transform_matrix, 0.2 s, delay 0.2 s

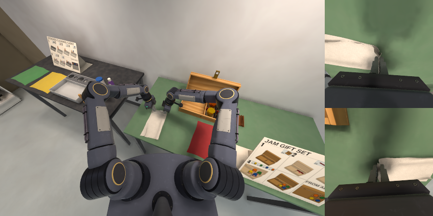R 531 -23 37, -1 22 -98, -98 21 5, 9. L 550 65 37, -13 -32 -94, 98 -21 -6, 2. Base. Head 0 55. Camera 47 0 787, 57 0 -82, 0 -100 0
right matrix: -0.215 -0.977 -0.007 0.531 -0.954 0.209 0.215 -0.023 -0.209 0.053 -0.977 0.037; gripper: 0.009
left matrix: 0.180 0.975 -0.127 0.550 0.922 -0.212 -0.323 0.065 -0.342 -0.059 -0.938 0.037; gripper: 0.002
base: 0.000 0.000 0.000
head: -0.002 0.961

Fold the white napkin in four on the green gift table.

right matrix: -0.215 -0.977 -0.002 0.485 -0.954 0.209 0.216 -0.009 -0.211 0.048 -0.976 0.085; gripper: 0.000
left matrix: 0.182 0.976 -0.118 0.508 0.921 -0.211 -0.327 0.078 -0.344 -0.049 -0.938 0.086; gripper: 0.000
